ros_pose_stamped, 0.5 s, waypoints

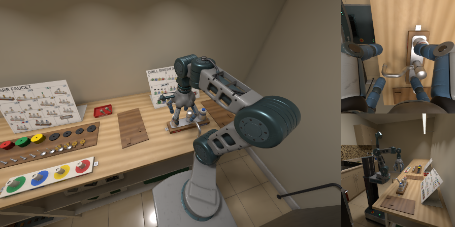R 398 -29 230, 0 0 -100, 72 -70 0, 89, tips 0 -54 158, 54 0 157, 0 54 157, -54 0 157. Base. Head -16 47. Camera 17 141 684, 65 -19 -73, -28 -96 0
pose: {position: {x: 0.3978, y: -0.0286, z: 0.2297}, orientation: {x: -0.922, y: -0.388, z: -0.001, w: 0.000}}
gripper: {position: 0.0891}
thumb: {thumb_x: 0.0000, thumb_y: -0.0541, thumb_z: 0.1575}
index: {index_x: 0.0544, index_y: 0.0000, index_z: 0.1571}
middle: {middle_x: 0.0000, middle_y: 0.0540, middle_z: 0.1574}
ring: {ring_x: -0.0544, ring_y: 0.0000, ring_z: 0.1575}
base: {forward: 0.0000, left: 0.0000, turn_left: 0.000}
head: {pan: -0.279, tilt: 0.821}

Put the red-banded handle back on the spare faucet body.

finished: true
